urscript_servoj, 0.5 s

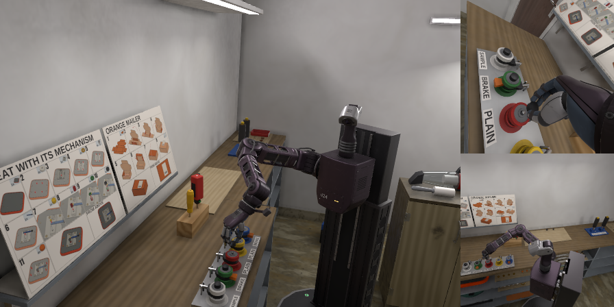R joints 107 25 -113 93 66 -69 90, 591 -67 119, 0 0 -100, 97 -25 0, 15, tips 13 26 104, 20 53 105, 5 54 105, -9 35 47, -18 35 43. Torso joints 557. Base. Camera 1326 761 817, -61 -72 -32, -77 64 4
servoj([1.8659, 0.4301, -1.9738, 1.6173, 1.1571, -1.2104, 1.5655])
rq_move(207)
set_thumb([0.013, 0.026, 0.104])
set_index([0.020, 0.053, 0.105])
set_middle([0.005, 0.054, 0.105])
set_ring([-0.009, 0.035, 0.047])
set_little([-0.018, 0.035, 0.043])
set_torso([0.557])
set_base([0.000, 0.000, 0.0000])

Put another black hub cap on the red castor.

servoj([1.8385, 0.4304, -1.9818, 1.6189, 1.1263, -1.1987, 1.5847])
rq_move(253)
set_thumb([0.014, 0.040, 0.099])
set_index([0.019, 0.047, 0.103])
set_middle([0.005, 0.047, 0.102])
set_base([0.000, 0.000, -0.0001])
